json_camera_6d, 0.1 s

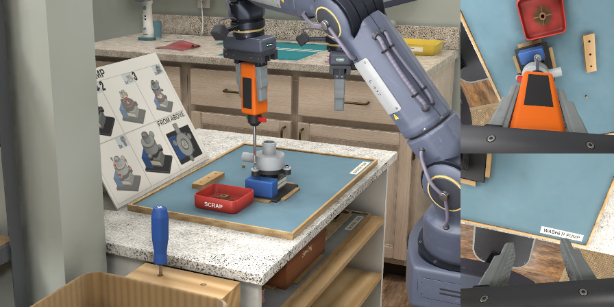R 249 -116 1753, 1 96 27, 16 -26 95, 56. L 47 -124 1585, 8 94 33, -69 -19 70, 42. Base. Camera 546, -1 -96 -27
{"right": {"position": [0.249, -0.116, 1.753], "rotation": [-0.988, -0.029, 0.153, 0.155, -0.265, 0.952], "gripper": 0.056}, "left": {"position": [0.047, -0.124, 1.585], "rotation": [-0.719, 0.288, -0.633, -0.691, -0.189, 0.698], "gripper": 0.042}, "base": [0.000, 0.000, 0.000]}

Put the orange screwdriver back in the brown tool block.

{"right": {"position": [0.250, -0.117, 1.752], "rotation": [-0.988, -0.030, 0.152, 0.155, -0.265, 0.952], "gripper": 0.056}, "left": {"position": [0.046, -0.147, 1.569], "rotation": [-0.689, 0.290, -0.664, -0.721, -0.186, 0.667], "gripper": 0.032}, "base": [0.000, 0.000, 0.000]}
